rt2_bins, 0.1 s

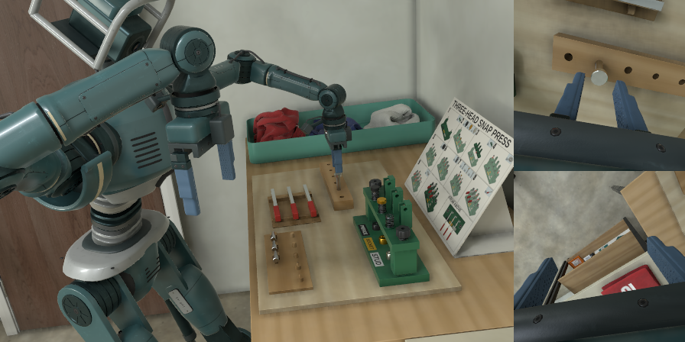R 383 -260 410, 0 0 -100, 0 100 0, 110. L 360 499 120, 0 0 -100, -41 91 0, 36. Base. Camera 763 -889 735, -40 83 -39, 92 38 -12

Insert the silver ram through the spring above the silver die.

0 128 128 128 128 128 128 0 128 128 123 128 128 128 172 128 128 128
